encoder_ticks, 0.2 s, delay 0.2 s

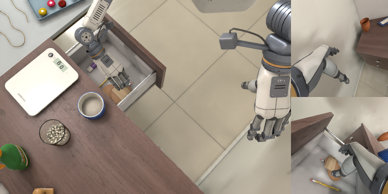R joints -40 29 35 88 95 -68 -97, 202 -371 123, 12 9 -99, 71 69 15, 76, tips 15 1 125, 21 92 126, 5 93 125, -12 93 121, -28 94 107. L joints 109 10 -78 87 -108 97 -106, 473 -44 562, 0 0 -100, -100 0 0, 96, tips 15 12 123, 21 -106 124, 4 -106 125, -13 -107 122, -28 -104 102. Torso joints 630. Camera 610 -287 1155, -29 2 -96, 5 100 0
1595,2380,2451,3044,3126,1277,944,76,15,1,125,21,92,126,5,93,125,-12,93,121,-28,94,107,3293,2165,1160,3038,820,3156,840,96,15,12,123,21,-106,124,4,-106,125,-13,-107,122,-28,-104,102,630

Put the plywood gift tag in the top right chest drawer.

1493,2386,2566,3258,3169,1234,1102,75,15,2,125,21,91,126,5,93,125,-12,93,121,-28,94,107,3293,2164,1160,3038,820,3156,840,96,15,12,123,21,-106,124,4,-106,125,-13,-107,122,-28,-104,102,630
